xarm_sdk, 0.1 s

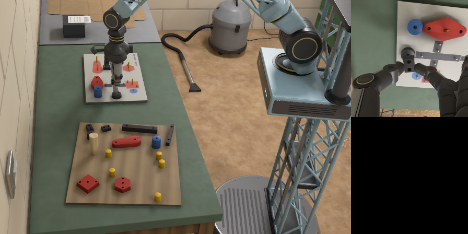R 746 -85 967, 0 -1 -100, 25 -97 1, 18, tips 0 -22 176, 30 112 167, 0 19 179, -30 111 168. Base. Camera 540 1535 2031, -3 -79 -61, -100 -3 9
arm.set_servo_cartesian([746.1, -85.3, 966.8, 179.7, 0.2, 14.3])
arm.set_gripper_position(99)
arm.move_thumb(0.0, -22.0, 176.4)
arm.move_index(30.3, 111.9, 167.5)
arm.move_middle(0.0, 19.0, 178.5)
arm.move_ring(-30.3, 111.5, 167.8)
base.move(0.0, 0.0, 0.0)

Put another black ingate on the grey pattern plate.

arm.set_servo_cartesian([770.5, -133.7, 951.5, 179.5, 0.2, 8.1])
arm.set_gripper_position(17)
arm.move_thumb(0.0, -18.9, 175.3)
arm.move_index(30.3, 118.0, 162.7)
arm.move_middle(0.0, 12.8, 176.7)
arm.move_ring(-30.3, 117.9, 162.2)
base.move(0.2, 0.0, 0.0)
